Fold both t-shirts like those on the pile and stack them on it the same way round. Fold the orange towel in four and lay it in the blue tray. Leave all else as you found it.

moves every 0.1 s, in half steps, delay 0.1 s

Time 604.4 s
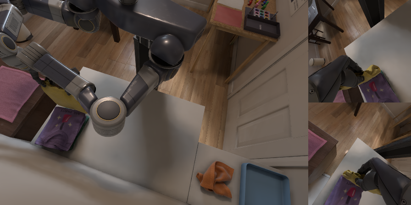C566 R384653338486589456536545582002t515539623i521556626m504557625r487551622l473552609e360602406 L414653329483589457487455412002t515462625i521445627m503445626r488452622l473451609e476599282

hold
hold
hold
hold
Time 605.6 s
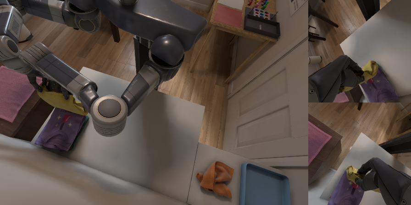C566 R382654330477582448534557575002t515539624i521556626m504556625r487551622l473552609e360602403 L412654322476581446488443419002t515462625i521445627m503445626r488452622l473451609e477595282

R494510470490502509500 L496510471488502505500
R494510470490502509500 L494510470490502507500
R494514470491502508500t501515494 L496514471491502505500
R496516471493504507500 L497516473490502504500
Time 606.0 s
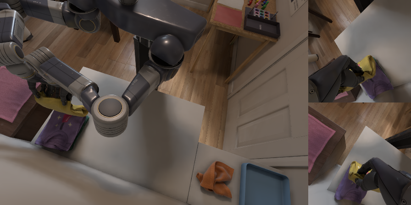C566 R380656323471576443531564570002t515539624i521556626m504556625r487551621l473552609e360603399 L410656315472575440490435424002t515462625i521445627m503445626r488452622l473451609e479596281

R496518474493504507500 L496518474491504505500
R495518477493502507500 L497518479493504504500e504502496
R498512486 L501512486494502503500
Lt502479492
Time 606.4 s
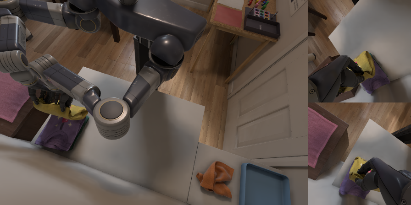C566 R378660317466572440529569566002t515539624i521556626m504556625r487551621l473552609e360605396 L409660310469570436490431429002t515462625i521445627m503445626r488452622l473451609e479596280

R504498502499500501500
hold
hold
hold
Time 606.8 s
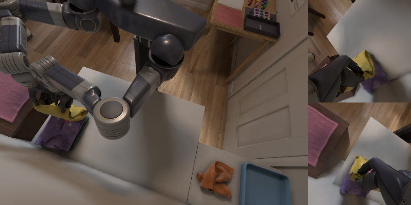C566 R379661317466572439529570566002t515539624i521556626m504556625r487551621l473552609e360605397 L409660310469570436490430429002t515462625i521445627m503445626r488452622l473451609e480596280

hold
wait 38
R498510489496500501500 L498510489496500501500
R494522476493500504500e499512490 L495522477493500501500
R494526470493500504500e501510483 L494526470493500501500
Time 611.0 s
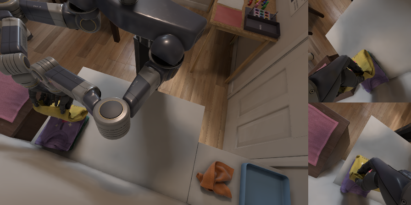C566 R378663314465570437528572564002t515539624i521556626m504556625r487551621l473552609e360607395 L408663307469568434490428431002t515462625i521445627m503445626r488452622l473451609e479597280

R494524470 L494526470
R493524471 L494524470499500501500
R493526471 L494524470
R494526473504500499500 L494526473506500500500
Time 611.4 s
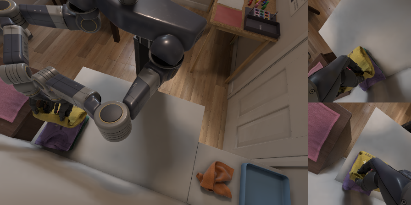C566 R376669307465568436528573563002t515539624i521556626m504556625r487551621l473552609e360610391 L406669300468567433490427432002t515462625i521445627m503445626r488452622l473451609e480601279

R494526473507500496500 L496528474510500499500
R496528474510500496500 L496528474511500498500e510520491
R495530477512500495500 L495530477513500499500
R495530480512500495500 L497530479513500499500
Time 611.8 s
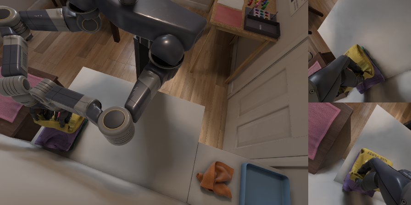C566 R374676302467574442530567568002t515539624i521556626m504556625r487551621l473552609e362613383 L404675295469573438490433426002t515462625i521445627m503445626r488452622l473451609e482606277

R495532483513500494500 L497532481514500498500
R496534484516500494500 L496534484517500498500
R498532486516500494500 L499532487517500498500
R500520492 L500520492510500499500
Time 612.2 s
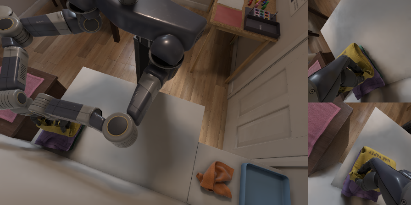C566 R373683298471582450533557575002t515539623i521556626m504556625r487551621l473552609e365617374 L403683291471580448489443419002t515462625i521445627m503445626r488452622l473451609e484613275

Re503498492
R501498504500500500500 L503498503
hold
hold
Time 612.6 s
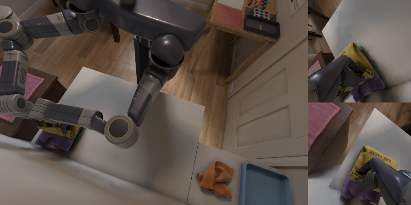C566 R373684298472583451534556576002t515539623i521556626m504556625r487551621l473552609e366617374 L403684291471581449489444418002t515462625i521445627m503445626r488452622l473451609e484615275

hold
hold
hold
hold
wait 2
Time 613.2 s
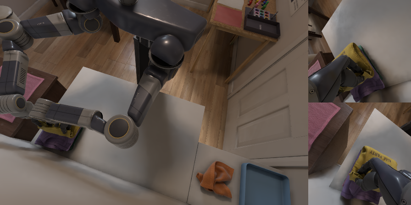C566 R373684298472583451534556576002t515539623i521556626m504556625r487551621l473552609e366617374 L403684291471581449489444418002t515462625i521445627m503445626r488452622l473451609e484614275

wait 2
R502498496 L503496494t502480492
R502496490t501509497i500494497m500498499r500503500l499503500 L503494489t502485495i500510497m501504498r500498500l499498500
R501496489t500496500i500504499m500506500r501508500l499507500 L503494486t501500498i500497499m501495499r499487501l498488501
R498494489t500494501i500504500m500504501r501508500l500510500 L501494486t500500499i500499498m500498499r500493500l500491500
R495494486497500500500t499485500i500513500m500512500r501511500l500515500 L498494486499500499500t500509499i500488499m500491499r500485500l500486500
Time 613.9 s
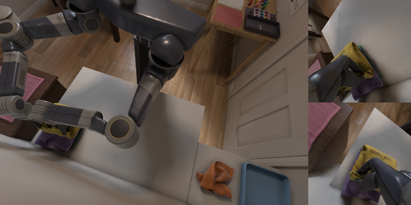C566 R373684296472583451534556576007t515537624i521558625m504560625r488556621l472557609e367617372 L404683288471581449489444418005t515463624i521444626m504442625r487445622l471444610e485614275

R495496483494498500500t500492500i500506500m500504500r500507500l500507500 L496496484496498498500t500505500i500494499m500497500r500496499l501495499
R494498481t500489500i500510500m500509500r500510500l500510500 L495498483494498500500t500511500i500488499m500491500r500491499l500492500e493494504
R495498480496498501500m500506500r500510500l500508500 L497500479494498500500t500511500i500490500m500490500r500490500l500490500e493492504
R497500479494500500500 L495500477496498498500t500508500i500492500l500490500
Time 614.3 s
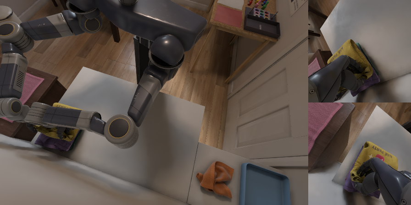C566 R371683292472581449533558575030t515524624i521569625m504569625r488568621l472571609e368617370 L402683284472580446489442419024t515473624i521433625m504434625r487435621l472433609e484613275

R497504479494498500500t500499500i500501500m500501500r500502500l500501500 L494502478496498498500t500502500i500499500m500497500r500496500l500496500
R495504480494498500500i500499500 L495504480494500500500t500500501i500501500l500499500
R495504480494500503500t500501500i499500500m500501500r500497500l500497500 L497506481494500500500t500499500i500502500m500501500r500501500l500501500
R497502481t500505500i500498500m500499500r500495500l500495500 L497504481494500500500
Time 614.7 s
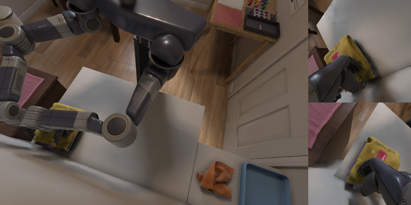C566 R370684287473579445532561572035t515522624i521572625m504572625r488572621l472574609e369618367 L401684279473578443489439422034t515478625i521429625m504429625r487428621l472426609e482613276

R498502483497500503500t500501500i500499500r499500500l500499500 L495502483496500501500
R499500490t500504500i500497500m500498500r500497500l500497500 L498500489
Rt500499500i500499500r500502500l500502500
R501498501
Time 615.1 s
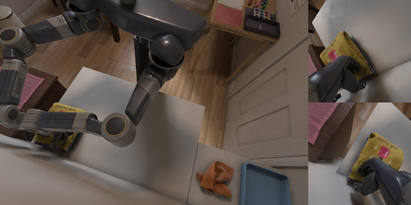C566 R369685284472578444532563571030t515525624i521569625m504571625r488568621l472570609e370619366 L400684276473577441489437423032t515477624i521430625m504429625r487429622l472427609e482614276

Ri500501500
R503496500 L501496501
R503486500497500500500 L501486501497500500500
R504474504496500501500t500498500i500501500m500501500r500501500l500502500 L504474504496500501500t500501500i500499500m500499500r500499500l500499500
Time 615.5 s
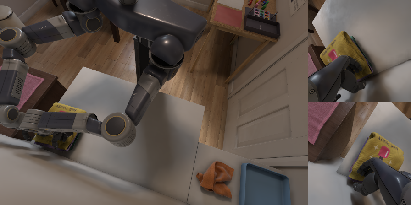C566 R369684283472578444532563571031t515524624i521570625m504570625r488571621l472572609e370618366 L400684276473576441489437423032t515477624i521430625m504429625r487429622l472427609e482613276

R506462516493500504500e488478519 L508462515493500501500
R509456527493500504500i500501500m500502500r500501500e483474529 L510456526493500501500t500501500i500499500r500499500
R512462540494500503500i500501500m500501500r500501500e480478540 L512462540493500501500l500499500e500470503
R515474549494500503500t500499500i500501500m500501500r500501500l500501500 L516474550494500500500t500501500i500499500m500499500r500499500e498474504
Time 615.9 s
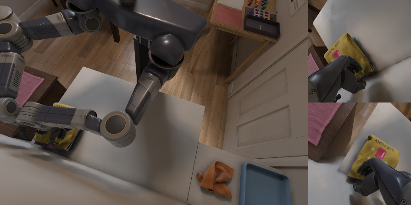C566 R370676287470574440530567568034t515522624i521571625m504572625r488572621l472574609e366613373 L401676280472573438490433426034t515478624i521429625m504428625r487428622l472426609e482607276

R517478552494500503500 L517478555494500500500e493478507
R519480556i500501500m500501500r500501500 L519480553497498500500t500501500i500499500r500499500l500499500e498482504
R524484565501506499500 L533486545506488497500e503488500
R531490575504512496500t500499500i500501500m500501500r500501500l500501500 L546490539514476495500t500501500i500499500m500499500r500499500l500499500
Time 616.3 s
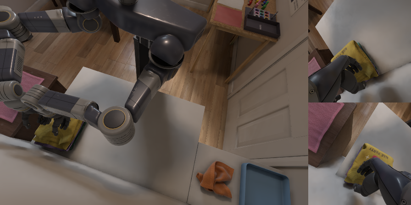C566 R374672299469572438530569566036t515521624i521572625m504573625r488573622l473575609e362611384 L405671291474571435491431428036t515479624i521428625m504428625r487427622l472425609e482603277

R533492581504514496500 L554492535517472495500
R533492581504514496500t500498500i500501500m500501500r500501500l500501500e492490551 L555494536519472494500l500499500
R535492579506514495500 L555494536519470494500
R536492581507516493500i500501500m500501500r500501500l500501500 L554494535517470492500t500501500i500499500m500499500r500499500e525498488
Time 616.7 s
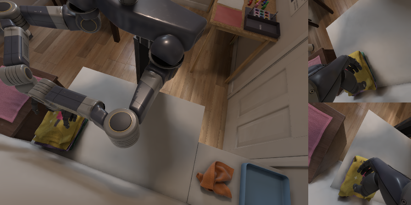C566 R380670317465575444539566564038t515520624i521573625m504574625r488574622l473576609e360609396 L417670299490580441504442419037t515479624i521427625m504427625r487426622l473424609e488603274

R536492578509520492500 L554494535519472491500e529496487
R535494574510522491500 L554494535520472492500l500499500e533502486
R535494568513524488500 L555496534519472494500e538508485
R534492561513526485500 L551496532516474494500e536504486
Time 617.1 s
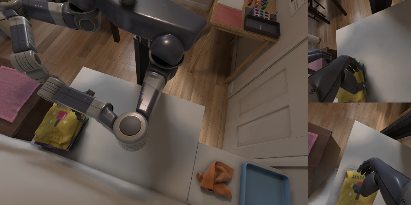C566 R387669334462581455552559562040t515520624i521574625m504574625r488575622l473577609e359608405 L429669307506588453520453414039t514480624i521426625m504426625r487425622l473423609e495603271

R533494557515528484500 L532496520510482496500e520506492
R532496552516528482500 L512498508e504504499
R531496545516526482500 L503500503501500499500
R528494537513524485500
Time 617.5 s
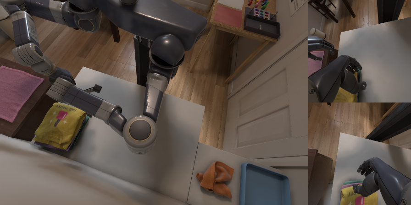C566 R394668347465589472571545555040t515519624i521574625m504574625r488575622l473577609e360609410 L434669311513591459528458414039t514480624i521426625m504426625r487425622l473423609e498604270

R519496521509516492500
hold
hold
hold
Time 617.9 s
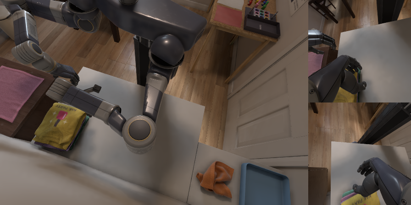C566 R397668351468593480578538550040t515519624i521574625m504574625r488575622l473577609e360610411 L434669311513591460527458414039t514480624i521426625m504426625r487425622l473423609e498604270

hold
hold
B496504505
B488510514
R506496500500500500500 B478518525
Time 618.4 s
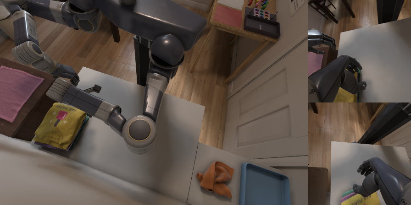C566 R398668350469593480578537551040t515519624i521574625m504574625r488575622l473577609e362610409 L436669311514591460528458414039t514480624i521426625m504426625r487425622l473423609e503604271

R513494502 B470524534
B463530542
L506498500 B457534549
B452537554
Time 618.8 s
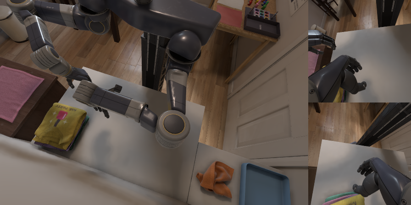C566 R421668345471593476571538559040t515519624i521574625m504574625r488575622l473577609e379610399 L463669311517591462538458417039t514480624i521426625m504426625r487425622l473423609e537603279

B449539557
B448540558
B449539558
B451538556
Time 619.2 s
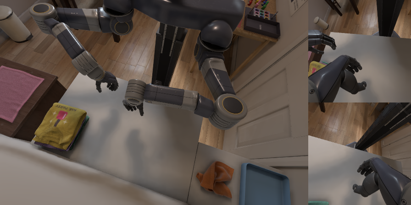C566 R457668343475593472560538571040t515519624i521574625m504574625r488575622l473577609e406610389 L504669316524591465551458425039t514480624i521426625m504426625r487425622l473423609e582604298

B454536552
B459532546
B466526539
B474521530
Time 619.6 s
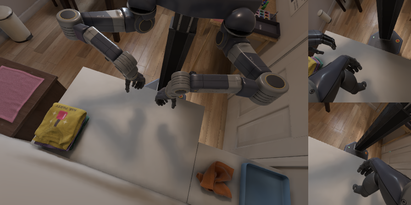C566 R488667346480593468548538579040t515519624i521574625m504574625r488575622l473577609e429610384 L539669326528591469562458434039t514480624i521426625m504426625r487425622l473423609e616604319

B483515521
B492507511
B499505505
B504512506
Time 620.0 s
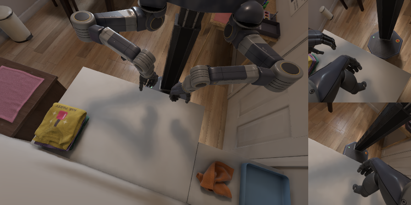C566 R498667348481593467544538581040t515519624i521574625m504574625r488575622l473577609e436610382 L550669331530591471566458437039t514480624i521426625m504426625r487425622l473423609e625604326

R499500501 B508525513
B512537520
B514548526
B516555530
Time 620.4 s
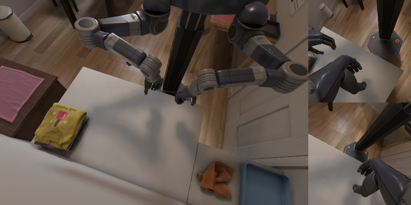C566 R512668340484593466541537583040t515519624i521574625m504574625r488575622l473577609e453610368 L565669325532590472568457440039t514480624i521426625m504426625r487425622l473423609e645604323

B517559532
B517560533
B517558532
B516554530
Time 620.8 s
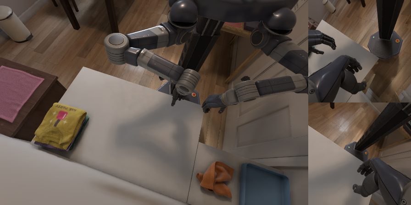C566 R546668325487593465532537587040t515519624i521574625m504574625r488575622l473577609e484610349 L600669316534591476574458447039t514480624i521426625m504426625r487425622l473423609e679604322

B514547527
B511539522
B508528515
B505515508
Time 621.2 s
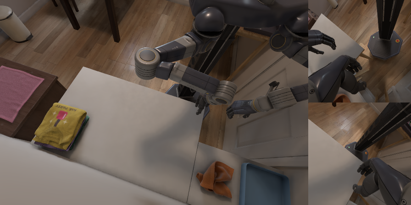C566 R573668316489593464525538589040t515519624i521574625m504574625r488575622l473577609e506610336 L628669311536591478578458453039t514480624i521426625m504426625r487425622l473423609e703604323

hold
hold
hold
hold
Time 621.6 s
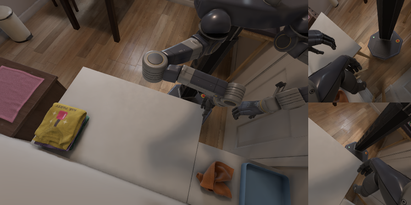C566 R575668315490593464525538589040t515519624i521574625m504574625r488575622l473577609e507610336 L629669311536591478578458454039t514480624i521426625m504426625r487425622l473423609e704604323

hold
R508498482501514499500 L508500485501494504500 B500500500
R506500465504530496500i500501500r500501500l500501500 L506500471501488507500t501501500i500499500
R505502458506534495500 L503500465501486507500
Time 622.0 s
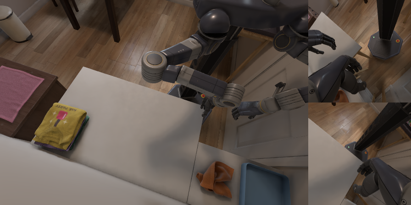C566 R576668313488593466532536588040t515519624i521574625m504574625r488575622l473577609e507611335 L630669308535591480580460456039t515480624i521426625m504426625r487425622l473423609e705605323

R506502456504534496500t500499500m500501500 L504500463501486507500t500501500
R509500457503534494500e510502488 L504500463501486507500
R512500457503534494500e510500488 L506502465501488507500m500499500r500499500l500499500
R512502457503534494500 L504502466503488506500e499508499
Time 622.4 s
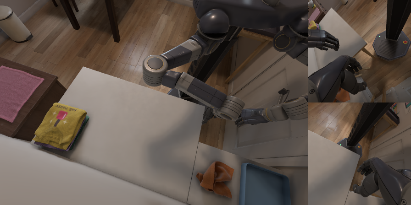C566 R577668303484595473555531578041t515519624i521575625m504575625r488575622l473577609e509612332 L630669300532593485586464464040t515481624i521425625m504426625r487425622l473423609e707608324

R511502455503534494500 L504502466503486506500e499504499
R511504455504534496500 L502504466500486506500e499506499
R512506454504534496500t500499500i500501500r500501500l500501500 L502506466500486506500t500501500e499512499
R512502454503534494500 L502504466501486507500e499514499
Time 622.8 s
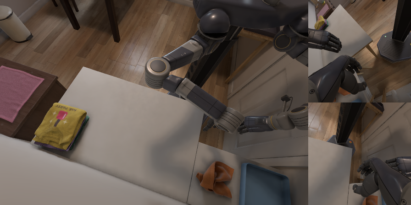C566 R579669293481596482574526562041t515519624i521575625m504575625r488576622l473577609e512613329 L631671292529595489591469473041t515481624i521425625m504425625r487424622l473422609e707609323

R512502454503534494500m500501500 L502504466501486507500e499516499
R515504454503534494500 L500506467501488507500e494512497
R515506454503534494500 L500506467501488507500i500499500r500499500
R515504454503534494500 L500506467501486507500
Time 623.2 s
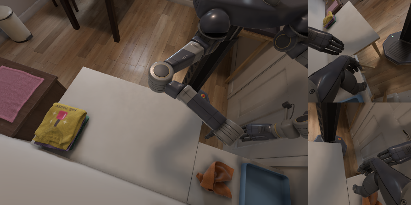C566 R582671282481598490589521541043t514518624i521576625m504576625r487576622l473578609e515615326 L631672285525597493595474482042t515482624i521425625m504425625r487424622l473422609e706612323

R515504451503534494500t501499500r500501500l500501500 L500506467501486507500
R516506453502534496500 L499508469501486507500
R516506453500534494500 L499508469501486507500t500501500m500499500l500499500
R516504453497534494500e518502484 L497508470501486507500
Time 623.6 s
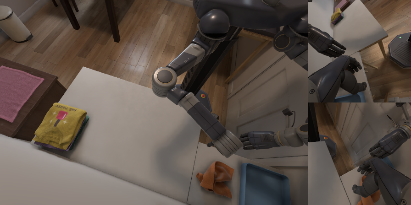C566 R585672272483599497597517517044t515517624i521576625m504576625r487577622l473579610e519618323 L630674277520598497598479492042t515482624i521424625m504425625r487424622l473422609e704616322

R518504451497534494500i500501500 L496508469500486506500e487508495
R519506453497534494500 L496508469500486506500
R521508451497534494500 L496508469501486507500
R522510450497534494500 L496510471501488507500
